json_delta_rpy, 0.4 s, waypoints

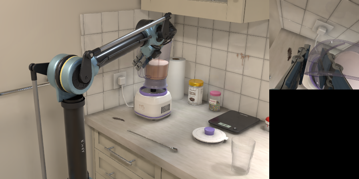R 785 284 289, 6 68 -73, 99 7 14, 26. Camera -290 -935 718, 61 72 -33, 76 -65 1

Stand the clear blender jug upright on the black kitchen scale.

{"arm": {"position": {"x": 105.9, "y": -111.7, "z": -7.8}, "rotation": {"roll": -0.2, "pitch": -3.0, "yaw": -17.5}, "grip": 0.00}}
